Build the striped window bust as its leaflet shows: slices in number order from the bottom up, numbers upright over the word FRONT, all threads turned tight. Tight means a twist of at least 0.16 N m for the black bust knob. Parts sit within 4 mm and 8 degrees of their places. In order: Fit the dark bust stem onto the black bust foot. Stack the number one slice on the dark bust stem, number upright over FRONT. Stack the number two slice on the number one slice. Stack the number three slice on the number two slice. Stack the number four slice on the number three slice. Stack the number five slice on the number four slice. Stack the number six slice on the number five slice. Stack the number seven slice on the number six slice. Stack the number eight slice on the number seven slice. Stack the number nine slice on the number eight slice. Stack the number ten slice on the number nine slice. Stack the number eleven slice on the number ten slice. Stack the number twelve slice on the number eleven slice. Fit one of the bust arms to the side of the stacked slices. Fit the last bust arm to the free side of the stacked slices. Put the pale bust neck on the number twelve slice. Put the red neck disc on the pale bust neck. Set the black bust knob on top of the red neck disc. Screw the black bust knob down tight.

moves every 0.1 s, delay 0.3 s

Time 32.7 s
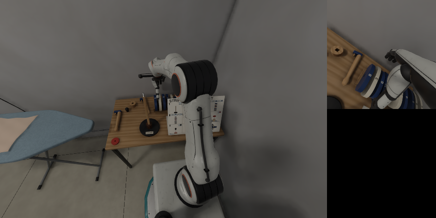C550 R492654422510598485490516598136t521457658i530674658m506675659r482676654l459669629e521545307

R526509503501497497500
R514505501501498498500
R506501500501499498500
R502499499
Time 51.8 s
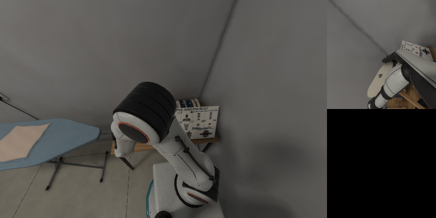C550 R472637367483510598598495518136t521480672i531653675m507649678r479677661l451661636e492544279

R502500500497500497500
hold
hold
R502510500
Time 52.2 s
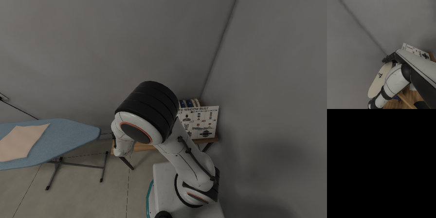C550 R472638367484518597598489518136t520480671i531653675m506648678r479677661l451661636e493543279

R502523500
R501537500
R501547500500500501500
R501552500500500501500
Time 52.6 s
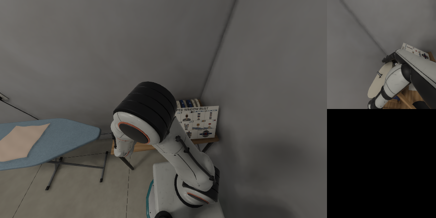C550 R472641367484519597598488518136t520479671i531653675m506648678r479677661l451661636e492543279

R501552500
R502551500500500500500
R502552500
R501551500499499501500
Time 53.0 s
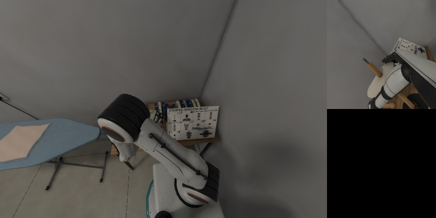C550 R472662367484517597598489518136t519479671i531653675m506648678r479677661l451661636e476557286

R501551500499499501500
R501551500
R501550500499500500500
R501542500
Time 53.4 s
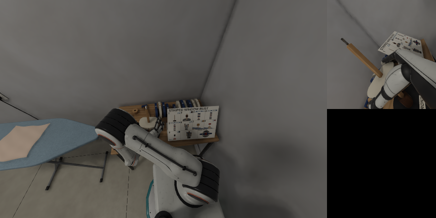C550 R472685367484515597598490518136t519479671i531653675m506648678r479677661l451661636e463578292

R501532500
R501520500
R501510501
R501503501
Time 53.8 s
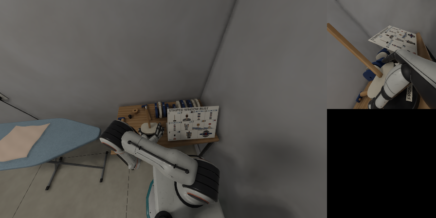C550 R472705367484514598598490517136t519479671i531653675m506648678r479677661l451661636e455599295

hold
hold
hold
R501498500500500501500t500504502i500503499m500496501r500502499l500502498
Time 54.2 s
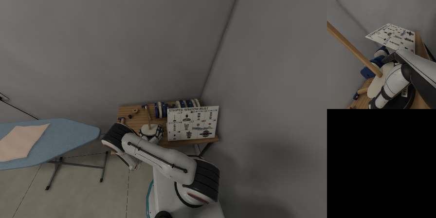C550 R472710367484515597598490518136t519479671i531653675m506648678r479677661l451661636e454605295

Rt500501500i500501500m500500501r499500500l500501500
Rt500499499m500501499r500501499l500501499
Rt500499499i500501500m500501499r500501499l499502498
Rt500498499i500503499m500502498r500502498l500501499
R501499500t500497498i500503498m500503498r500503497l500501499
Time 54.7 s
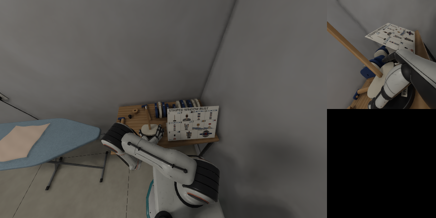C550 R472710367483515597598491518136t519478671i531655675m506649679r479677661l452661636e454605295

Rt502490494i500511492m500512492r502501497l503506494
Rt503484492i499514489m500518487r502504494l504511489
Rt499482487i499517486m500521485r502506491l503512487
Rt500481485i499513488m500518485r502505491l501511487
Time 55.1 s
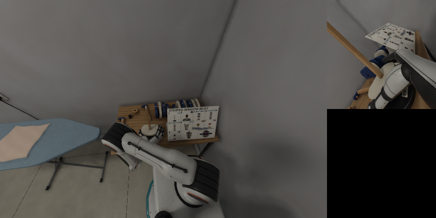C550 R472709367483515597598491518136t519475669i531657673m506652676r479680658l451663634e454604295

Rt500488488i500512487m500510490r501504493
Rt501494494i500507492m500508492r501499497
Rt500500499r500498499
Rt500502501l501500500
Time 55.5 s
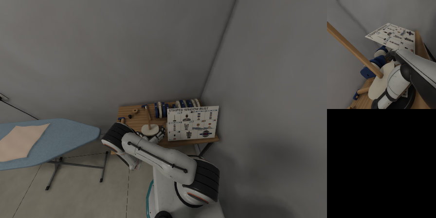C550 R472709367483515597598491518136t520451653i530676657m506677657r482685648l455678618e454604295

Rr500499500l501498502
Rl501498503
R501495496
R501488490
R506479482500502501500
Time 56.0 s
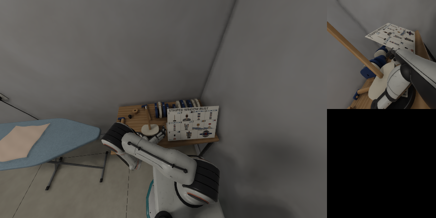C550 R472709367483515597598491518136t521450651i530681651m506682652r482683646l456679616e454604295

R516472475500506503500
R528468472501512506500
R538467472502517508500
R543467474502520510500
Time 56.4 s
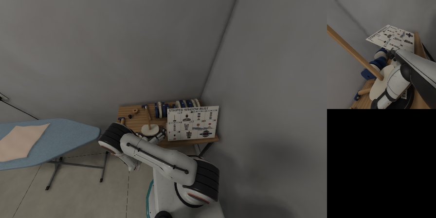C550 R473705363484515598598491517136t521450651i530681651m506682652r482683646l456678618e454599292

R543467477503521512500
R539469482504521514500
R536471485504521515500
R533473488505522515500
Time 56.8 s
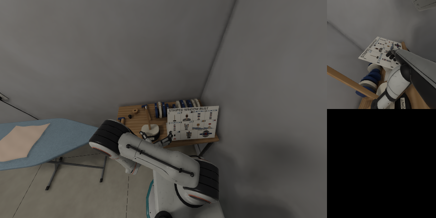C550 R489690351505513599600503495136t521450651i530682651m506682652r482683646l456678618e458583286

R530476491506522516500
R526479493506521516500
R524481495506521516500
R521483497506521516500
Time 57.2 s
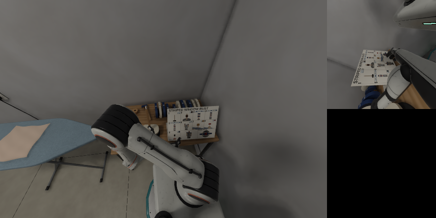C550 R506678343532511594591526467136t521450651i530682651m506682652r482683646l456678618e469565287

R519485499506520516500
R517487500506520516500
R515488502507520516500
R512489504507520515500
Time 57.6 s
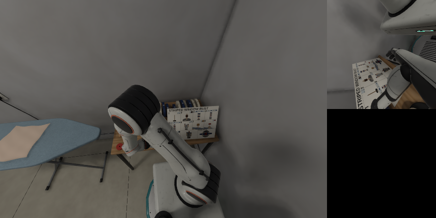C550 R517670340556514582568549445136t521450651i530682651m506682652r482683646l456678618e485551289

R510490506507519516500
R509491508507519516500
R508491509506519516500
R505491512507518516500
